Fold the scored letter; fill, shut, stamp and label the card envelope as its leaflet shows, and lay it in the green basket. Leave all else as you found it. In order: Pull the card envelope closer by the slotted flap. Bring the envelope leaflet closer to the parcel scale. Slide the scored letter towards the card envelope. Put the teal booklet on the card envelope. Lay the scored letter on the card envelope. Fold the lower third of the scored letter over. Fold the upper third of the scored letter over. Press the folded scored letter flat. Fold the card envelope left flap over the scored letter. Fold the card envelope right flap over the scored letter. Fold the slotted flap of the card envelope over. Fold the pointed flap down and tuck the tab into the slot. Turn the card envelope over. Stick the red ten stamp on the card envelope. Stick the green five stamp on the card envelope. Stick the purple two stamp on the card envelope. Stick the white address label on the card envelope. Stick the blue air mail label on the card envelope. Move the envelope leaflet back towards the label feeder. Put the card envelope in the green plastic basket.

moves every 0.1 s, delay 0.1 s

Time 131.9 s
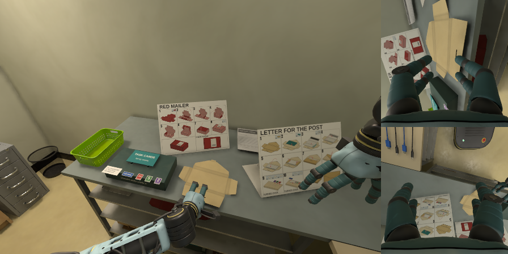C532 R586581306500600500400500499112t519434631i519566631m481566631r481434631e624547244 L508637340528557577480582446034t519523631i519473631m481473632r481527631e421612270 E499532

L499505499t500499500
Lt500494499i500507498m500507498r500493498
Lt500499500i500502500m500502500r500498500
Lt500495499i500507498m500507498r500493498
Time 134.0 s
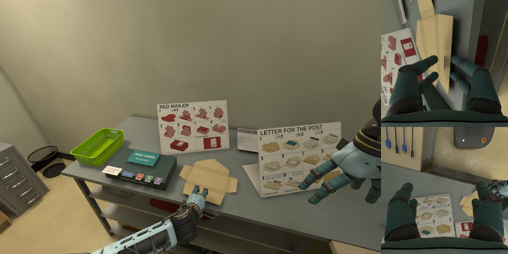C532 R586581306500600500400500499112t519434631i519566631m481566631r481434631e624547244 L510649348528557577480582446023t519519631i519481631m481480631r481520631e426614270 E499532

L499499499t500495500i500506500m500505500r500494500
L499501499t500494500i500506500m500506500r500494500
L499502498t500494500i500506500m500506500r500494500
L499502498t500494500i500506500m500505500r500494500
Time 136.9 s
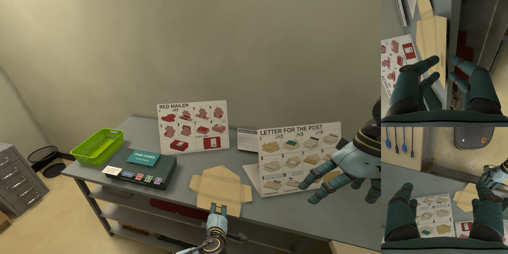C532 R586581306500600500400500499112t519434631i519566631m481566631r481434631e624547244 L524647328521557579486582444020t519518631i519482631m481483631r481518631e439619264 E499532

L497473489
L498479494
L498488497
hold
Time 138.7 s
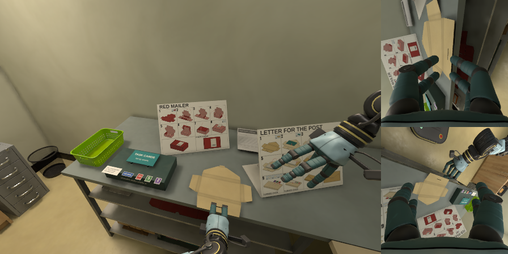C532 R562576320436577502425439473112t519434631i519566631m481566631r481434631e623545248 L523639324520558579486582444020t519518631i519482631m481482631r481518631e438619263 E499532

R467440542510520553500e502508497
R485435552507529553500e502508497
R508437561503536552500e503511495
R531444567496542551500e503511494
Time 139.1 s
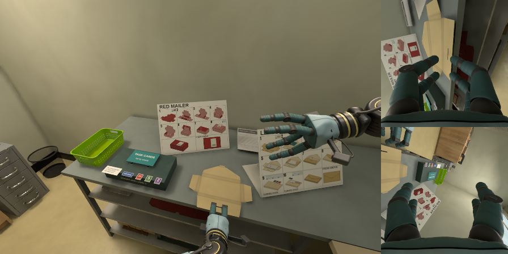C532 R552554337407525528468408478112t519434631i519566631m481566631r481434631e624547248 L523639324520558579486582444020t519518631i519482631m481482631r481518631e438619263 E499532

R548458565487546550500e503513494
R558478559476546549500e503512492
R562505550467545546500e503512491
R565536543461546534500e502508494
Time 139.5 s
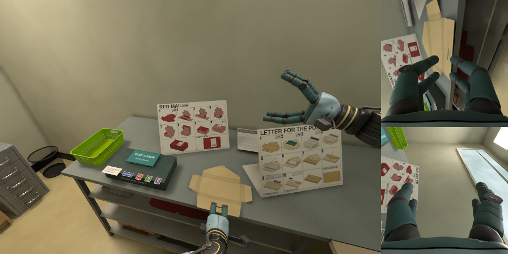C532 R568540360432485572520402499112t519434631i519566631m481566631r481434631e624550246 L523639324520558579486582444020t519518631i519482631m481482631r481518631e438619263 E499532

R565562536459545510500e500500501
R562578523457539485500e497491509
R555585504452527468500e495485513
R547583484448515461500e493481516
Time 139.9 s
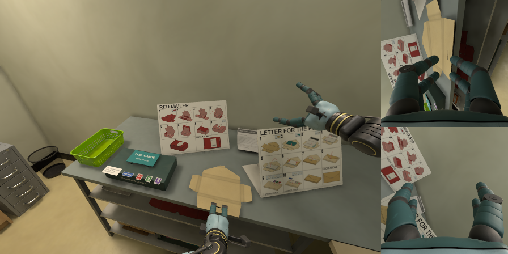C532 R592562374478521595536411528112t519434631i519566631m481566631r481434631e624549248 L523639324520557579486582444020t519518631i519482631m481482631r481518631e438619263 E499532

R543569471445504456500e489474523
R545544468446494452500e483468532
R543518469447485452500e476463539
R534498469448479457500e471464541
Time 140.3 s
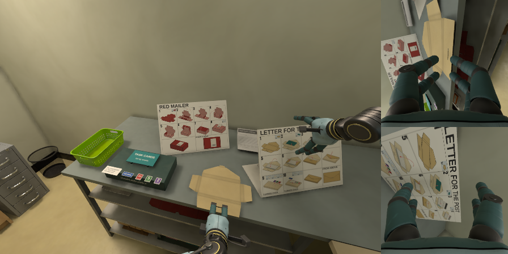C532 R609586365510576564494436577112t519434631i519566631m481566631r481434631e619540256 L523639324520557579486582444020t519518631i519482631m481482631r481518631e438619263 E499532

R521484468448476466500e468469541
R506477467450477476500
R490475469456487490500
R475478474466503504500
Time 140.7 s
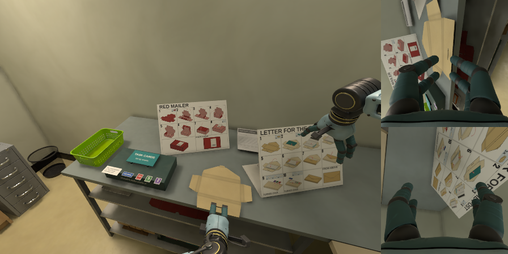C532 R617582353532593517456499590112t519434631i519566631m481566631r481434631e609530269 L523639324520557579486582444020t519518631i519482631m481482631r481518631e438619263 E499532

R466483480477518513500
R462487486484524515500
R464489490488524514500
R468490492490519512500
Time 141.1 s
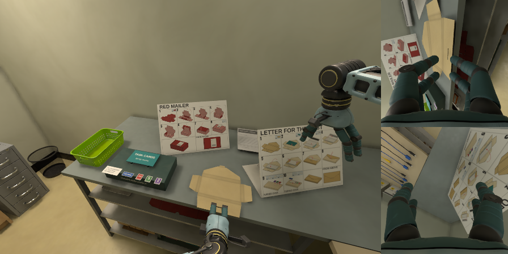C532 R606576346519597486471520594112t519434631i519566631m481566631r481434631e600529278 L523639324520557579486582444020t519518631i519482631m481482631r481518631e438619263 E499532

R474492494492514509500
R482494495495509506500
R489496497497505504500
hold
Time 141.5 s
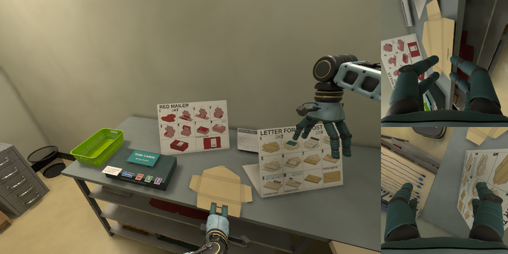C532 R598574344506597475484525595112t519434631i519566631m481566631r481434631e597530281 L523639324520558579486582444020t519518631i519482631m481482631r481518631e438619263 E499532

R498499498
hold
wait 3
R498499497
hold
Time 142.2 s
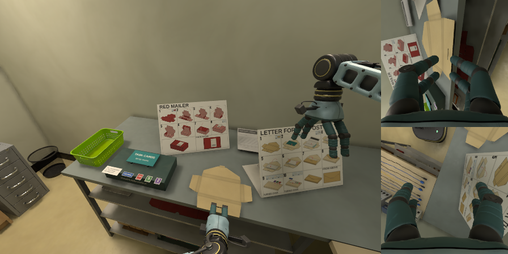C532 R597574344504597474485526595112t519434631i519566631m481566631r481434631e597530282 L523639324520558579486582444020t519518631i519482631m481482631r481518631e438619263 E499532

hold
hold
hold
B503499500
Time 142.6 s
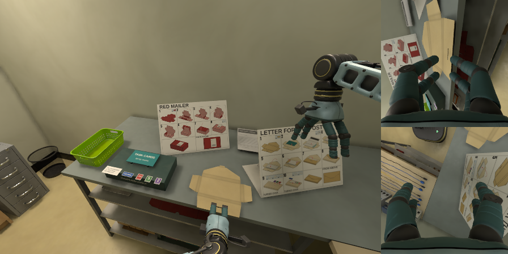C532 R597574344504597474485526595112t519434631i519566631m481566631r481434631e597530281 L523639324520558579486582444020t519518631i519482631m481482631r481518631e438619263 E499532

B510494500
R499499500 B521488500
B532481500
B541477500
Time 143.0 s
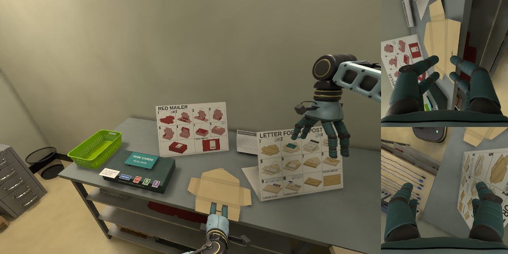C532 R597573344504597475485526595112t519434631i519566631m481566631r481434631e598530284 L524638325521557579486582445020t519518631i519482631m481482631r481518631e440619265 E499532

B547473501
B551471501
B551471500
B549472500
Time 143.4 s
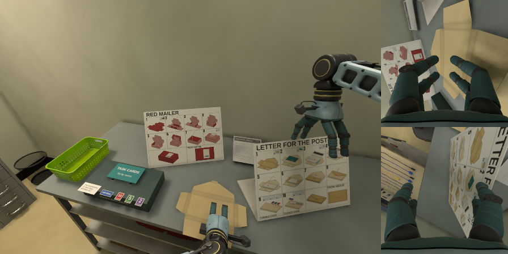C532 R597574344504597474485526595112t519434631i519566631m481566631r481434631e597530281 L523639324520558579486582444020t519518631i519482631m481482631r481518631e438619263 E499532

B545475500
B538479500
B529484500
B518489500
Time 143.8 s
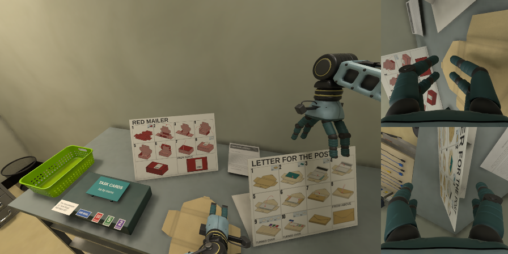C533 R597574343504596474485526595112t519434631i519566631m481566631r481434631e597529280 L523639323520558579486582444020t519518631i519482631m481482631r481518631e437619262 E499532

B507495500
L499498497
hold
hold
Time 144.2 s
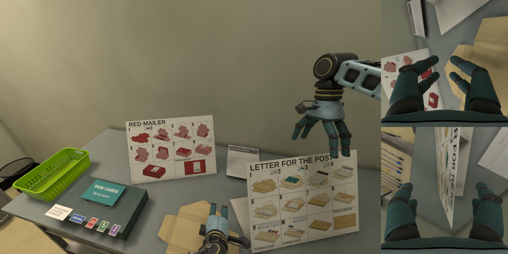C532 R597573343504597475485526595112t519434631i519566631m481566631r481434631e597529281 L523638324520557579486582445020t519518631i519482631m481482631r481518631e438619264 E499532

hold
hold
hold
hold
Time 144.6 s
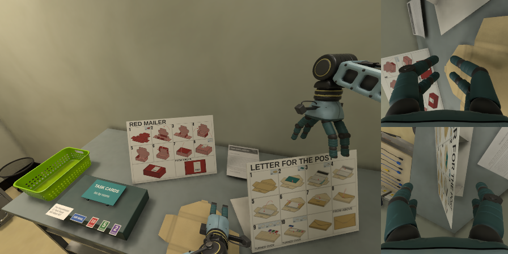C532 R597574344504597474485526595112t519434631i519566631m481566631r481434631e597530281 L523639324520558579486582444020t519518631i519482631m481482631r481518631e438619263 E499532

hold
hold
hold
E498500
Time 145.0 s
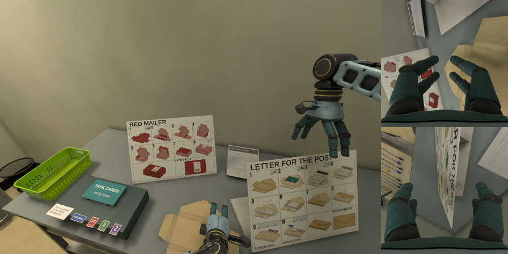C532 R597574344504597474485526595112t519434631i519566631m481566631r481434631e597530281 L523639324520558579486582444020t519518631i519482631m481482631r481518631e439619263 E499532

E483504
E454510
E420517
E391523
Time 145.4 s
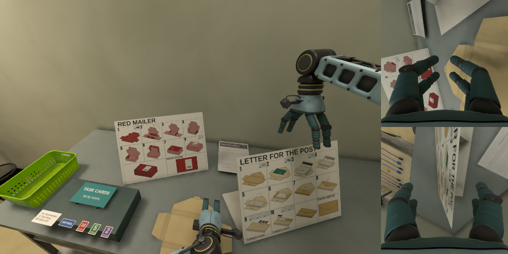C534 R578573358508597475470526592112t519434631i519566631m481566631r481434631e587529297 L508638327508557581495582443020t519518631i519482631m481482631r481518631e434618253 E490534

E375526
E374526
E390523
E419517
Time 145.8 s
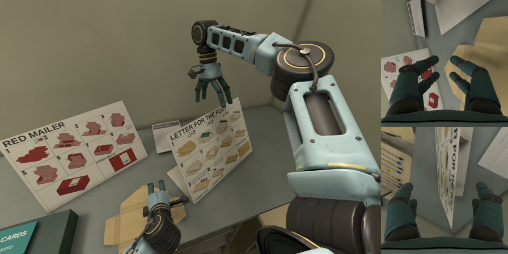C541 R502571381519597483428526564112t519434631i519566631m481566631r481434631e541527333 L457636319465558574524582448020t519518631i519482631m481482631r481518631e430616218 E460540

hold
hold
hold
hold
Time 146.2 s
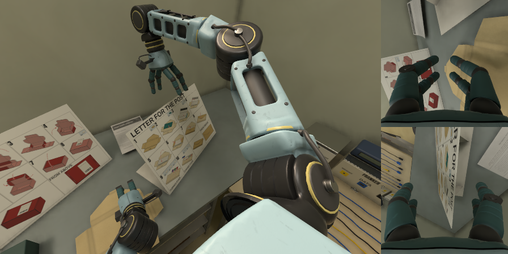C542 R478570380522597486418526552112t519434631i519566631m481566631r481434631e524526339 L444635312454558568532582452020t519518631i519482631m481482631r481518631e433616208 E451542

hold
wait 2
R500503498t500509500i500491500m500491500r500509500
R499507498t500512500i500488500m500488500r500512500
R499511498t500511500i500489500m500489500r500511500
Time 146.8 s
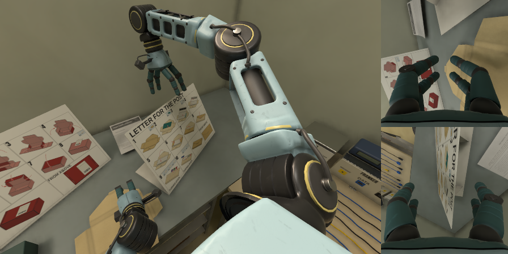C542 R477571380522597486418526552101t519442631i519559632m481559632r481441632e524526339 L444635312454557568532582452020t519518631i519482631m481482631r481518631e433616208 E451542

R499511498t500511500i500489500m500489500r500511500
R499511498t500511500i500489500m500489500r500511500
R498510498t500511500i500489500m500489500r500511500
R499507498t500510500i500490500m500490500r500510500
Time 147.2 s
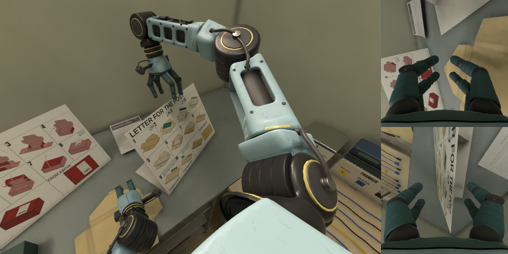C543 R477575380522597486418526552074t519456631i519546632m481546632r481454632e525528340 L444635312454558568532582452020t519518631i519482631m481482631r481518631e433616208 E451542

Rt500504500i500496500m500496500r500504500
Rt500503500i500496500m500496500r500504500
hold
Rt500509499i500486499m500486499r500514499
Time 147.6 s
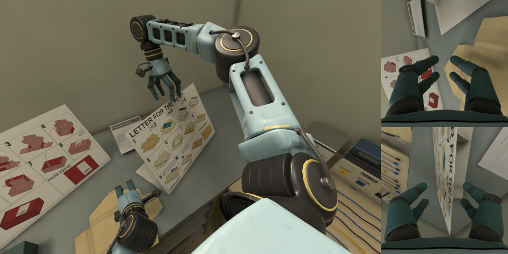C542 R477576380522597486418526552063t519461631i519540632m481540632r481460632e525528340 L444635312454558568532582452020t519518631i519482631m481482631r481518631e433616208 E451542

R500501498t500507500i500492500m500492500r500508500
R500508498t500512500i500488500m500488500r500512500
R500516498t500504499i500494499m500494499r500506499
R500522498t500514496i500479494m500479494r500521494
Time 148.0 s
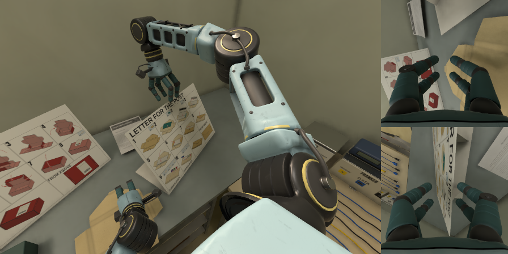C542 R477579380522597486418526552040t519472631i519528631m481528631r481472631e525529340 L444635312454558568532582452020t519518631i519482631m481482631r481518631e433616208 E451542

R501524498t500503500i500496500m500496500r500504500
R501525498t500511498i500484496m500484496r500516496
R501523498t500498502i500504502m500504502r500496502e500506502
R500516498
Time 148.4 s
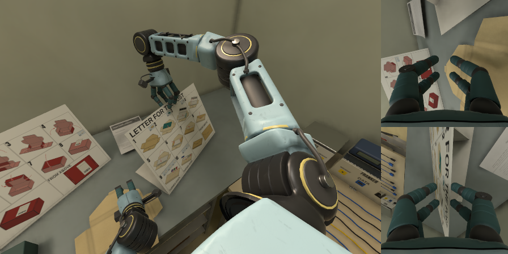C543 R477588380522597486418526552018t519481629i519516629m481516629r481484629e526532341 L444635312454558568532582452020t519518631i519482631m481482631r481518631e433615208 E451542

hold
hold
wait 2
Rt500505500i500496500m500496500r500504500
R501498499
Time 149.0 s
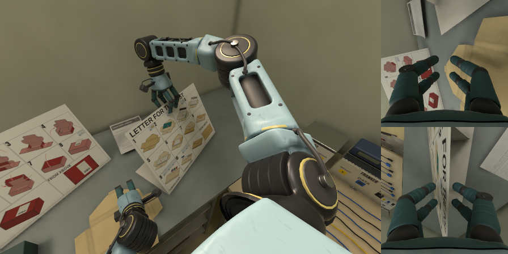C542 R477590380522597486418526552029t519477631i519522631m481522631r481478631e526532341 L444635312454558568532582452020t519518631i519482631m481482631r481518631e433615208 E451542

Rt500505500i500496500m500496500r500504500
R500499498t500505500i500496500m500496500r500504500
Rt500505500i500496500m500496500r500504500
R501499498t500505500i500496500m500496500r500504500
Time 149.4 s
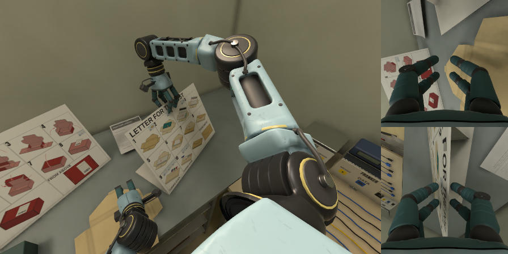C542 R477590380522597486418526552017t519484631i519517631m481517631r481483631e526532341 L444635312454557568532582452020t519518631i519482631m481482631r481518631e433615208 E451542

R504497496501500501500t500505500i500496500m500496500r500504500
R509495493502500502500t500505500i500496500m500496500r500504500
R514491490503500504500t500505500i500496500m500496500r500504500e531502502
R519488487504500506500t500505500i500501500m500501500r500504500
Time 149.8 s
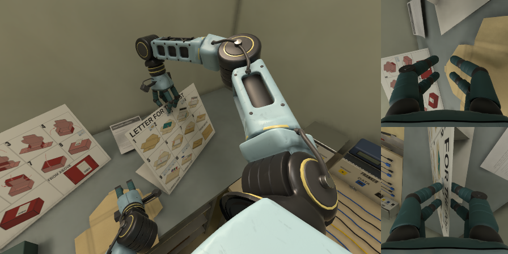C543 R478589379520597487418524552007t519490631i519513631m481513631r481487631e532532342 L444635312454558568532582452020t519518631i519482631m481482631r481518631e433615208 E451542

R524486484505500508500t500505500i500501500m500501500r500504500
R527486482505500509500r500504500
R529487480505500509500r500504500
R528487481505500508500r500504500
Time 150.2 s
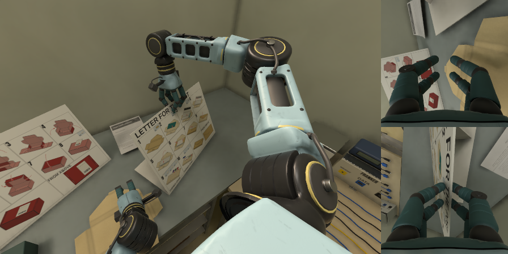C543 R486585374511599494416512553003t519495631i519514631m481514631r481492631e550535341 L444635312454558568532582452020t519518631i519482631m481482631r481518631e433616208 E451542

R523483483504500507500t500503498i500495498m500495498r500503498
R517477487503500505500t500509495i500486494m500486494r500511494
R513473489502500504500t500514492i500478489m500478489r500518489
R511473491502500503500t500514492i500478489m500478489r500518489
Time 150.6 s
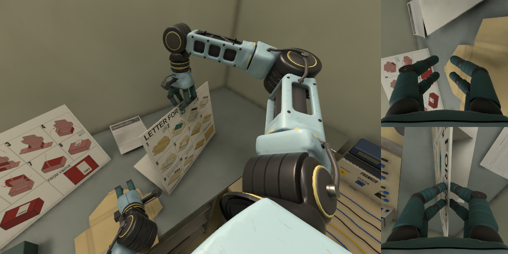C543 R493579369502600499415502553000t519497630i519512630m481511630r481496629e561539338 L443635312454558568532582452020t519518631i519482631m481482631r481518631e432615208 E451542

R508480494i500478489m500480490
R505489496
hold
hold
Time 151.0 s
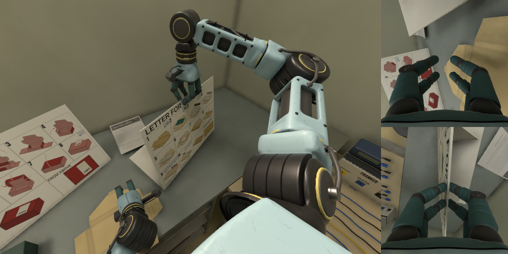C542 R496573367500600500415500553000t519498630i519511630m481510630r481497629e563539337 L443635312454557568532582452020t519518631i519482631m481482631r481518631e432616208 E451542

hold
R500498498 B501501495
B504503482
B509506464
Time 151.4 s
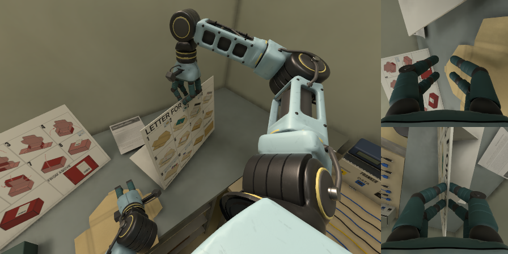C543 R496573367500600500415500553000t519498630i519511630m481510630r481497629e564539337 L443635312454557568532582452020t519518631i519482631m481482631r481518631e432616209 E451542

B513508449
B515509441
B515509441
B514508447
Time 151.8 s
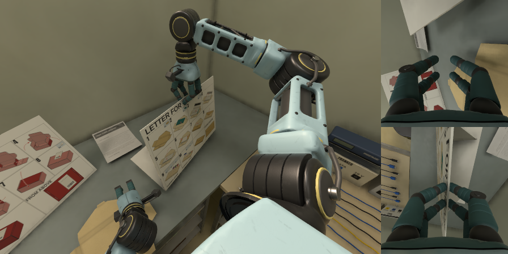C543 R496573367500600500415500553000t519498630i519511630m481510630r481497629e565539336 L443635312454558568532582452020t519518631i519482631m481482631r481518631e431615209 E451542

B510507460
B506504477
hold
hold
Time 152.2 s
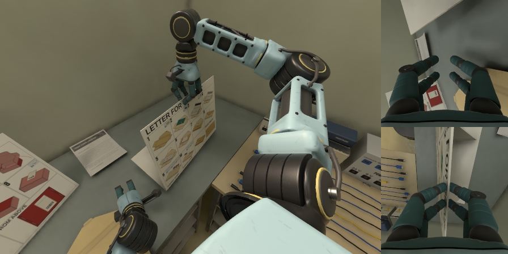C543 R496573367500600500415500553000t519498630i519511630m481510630r481497629e563539337 L444635311454558568532582452020t519518631i519482631m481482631r481518631e433615208 E451542

hold
hold
hold
R513498511500497500500
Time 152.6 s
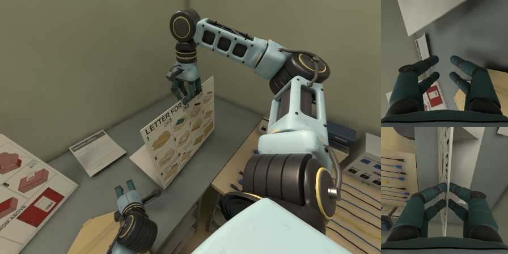C543 R496573367500600500415500553000t519498630i519511630m481510630r481497629e563539337 L443635312454558568532582452020t519518631i519482631m481482631r481518631e432615208 E451542

R527498525500494500500
R538498535500491500500
R541499537500490500500
R541499537501490500500
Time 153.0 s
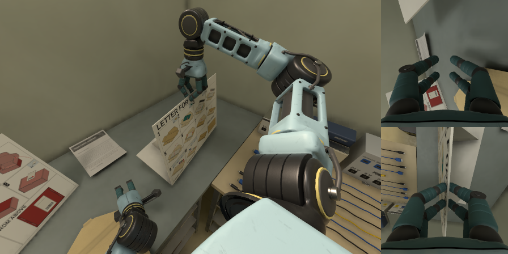C543 R505573376500600499412500547000t519498630i519511630m481510630r481497629e566543336 L443635312454558568532582452020t519518631i519482631m481482631r481518631e433616208 E451542

R540498537501491500500
R540498537501491499500
R539500536501491499500
R535506532501491499500
